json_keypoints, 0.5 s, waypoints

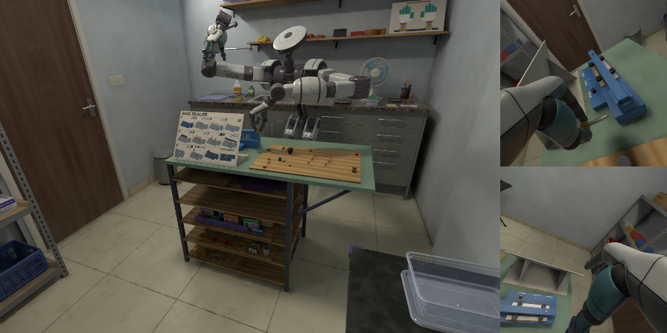R 649 -221 1370, -1 0 -100, 100 0 -1, 119, tips 21 -14 152, 30 130 154, 6 130 155. L 685 116 974, 1 -1 -100, -40 92 -2, 3, tips 21 -41 153, 24 -74 155, 9 -56 79. Base. Camera 1874 995 1395, -71 -57 -41, -61 79 -4
{"right": {"points": [650.2, -220.9, 1489.6, 579.9, -220.7, 1370.0, 718.9, -220.7, 1369.2], "thumb": [21.3, -13.6, 151.9], "index": [30.0, 129.6, 153.6], "middle": [5.7, 130.3, 154.5]}, "left": {"points": [683.6, 117.4, 1094.4, 680.2, 126.4, 974.2, 689.5, 105.3, 974.6], "thumb": [21.5, -41.4, 153.3], "index": [23.9, -73.7, 154.6], "middle": [9.0, -56.0, 78.9]}, "base": [0.0, 0.0, 0.000]}

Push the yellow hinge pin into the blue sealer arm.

{"right": {"points": [650.2, -220.8, 1489.7, 580.0, -220.6, 1370.1, 719.0, -220.5, 1369.3], "thumb": [21.2, -13.5, 151.9]}, "left": {"points": [682.7, 54.4, 1052.8, 680.7, 61.0, 932.6, 688.9, 42.7, 933.1], "thumb": [22.6, -54.6, 149.4], "index": [25.9, -61.0, 150.6], "middle": [9.0, -56.1, 79.0]}, "base": [0.1, -0.2, 0.000]}
